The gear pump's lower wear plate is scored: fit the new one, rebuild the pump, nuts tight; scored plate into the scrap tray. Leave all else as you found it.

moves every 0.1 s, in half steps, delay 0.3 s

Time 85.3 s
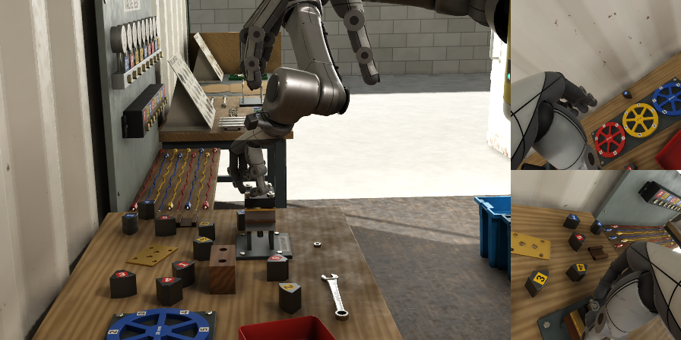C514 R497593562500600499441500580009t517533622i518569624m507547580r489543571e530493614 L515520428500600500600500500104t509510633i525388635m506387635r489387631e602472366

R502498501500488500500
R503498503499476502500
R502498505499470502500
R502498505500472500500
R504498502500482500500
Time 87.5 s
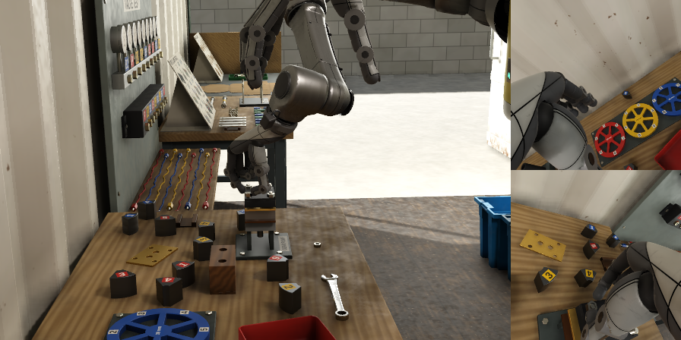C514 R497593563500600500423500563003t517537622i519565623m507547580r489543571e532491618 L515520429500600500600500500104t509510633i525388635m506387635r489387631e602472366

R503502503500458500500t500501500i500499500
R500504504500430500500t500505498i501495498m500500499e530490548
R500504504498404499500i501495497m500500497r500500498
R500502504498388499500m500500497r500500497e563504586
R501502503497380501500m500500497
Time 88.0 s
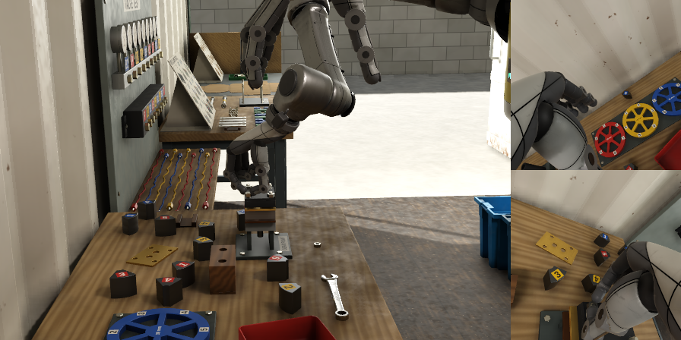C514 R497593563500600500410500544000t518539623i519563624m507547580r489543571e534491622 L515520429500600500600500500104t509510633i525388635m506387635r489387631e602472366

R501502503497380501500r500501498e546488550
R501502503498380499500
R500500500498378499500
R500500500498378499500
R501502503498380499500e462506457
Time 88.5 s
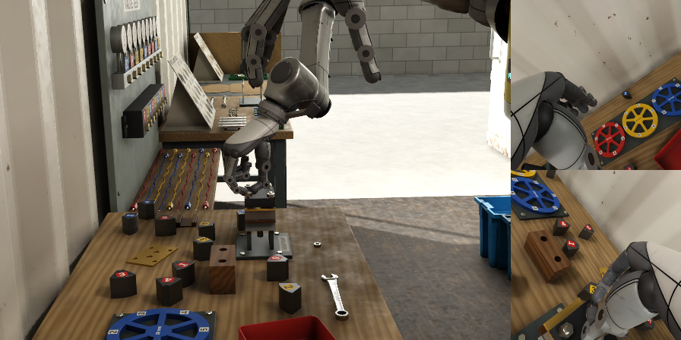C514 R497593563500600500416500446000t518539622i519562623m507547576r489544568e547488638 L515520429500600500600500500104t509510633i525388635m506387635r489387631e602472366

R502502501498380499500
R502502501500380500500e448542443
R502502501501378498500
R504502502503378499500
R504502502503380499500e446540412
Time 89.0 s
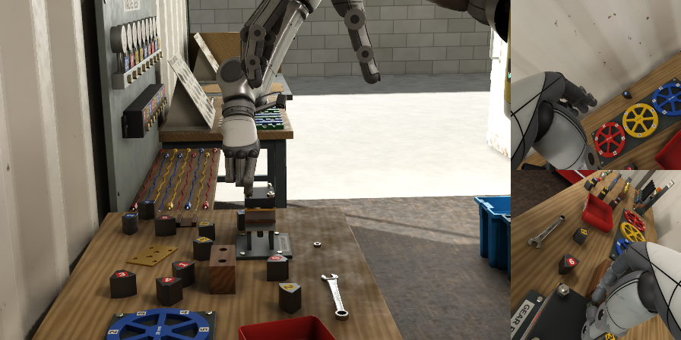C514 R497593562499600499519499402000t518539622i519562623m507547576r489544567e540488629 L515520429500600500600500500104t509510633i525388635m506387635r489387631e602472366

R504502502503380499500
R504502502501380498500
R504502502503378499500
R504502502502378501500
R505502504502380501500t501506498i501496500m500500499r500500499
